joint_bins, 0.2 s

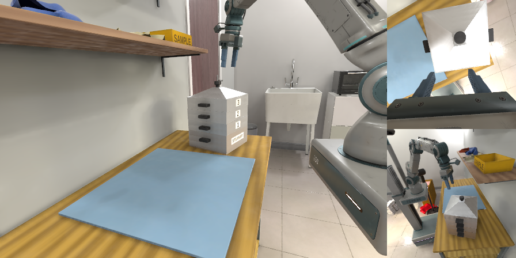R joints 31 30 -34 75 21 74 -33, 425 -455 399, 12 -8 -99, -53 -85 0, 70. Torso joints 537. Camera 402 543 382, 18 -95 -27, -98 -18 -4

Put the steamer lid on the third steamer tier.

123 119 127 140 124 124 129 162 128
